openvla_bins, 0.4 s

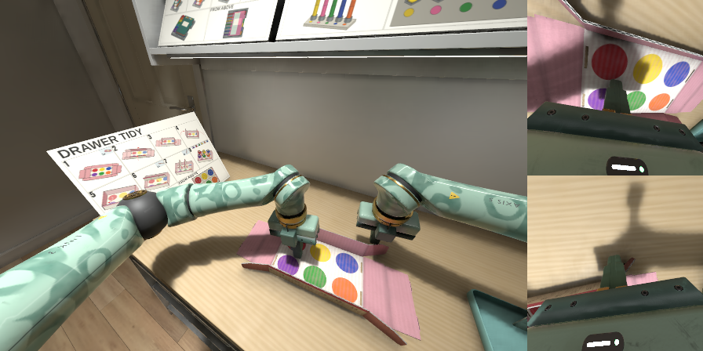R 298 170 471, 19 70 69, 90 16 -41, 0. L 90 202 462, 20 86 47, 88 5 -47, 0. Base. Camera 1238, 0 -83 -55

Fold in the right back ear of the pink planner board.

135 137 115 121 125 136 1 128 129 130 128 128 128 1 128 128 128
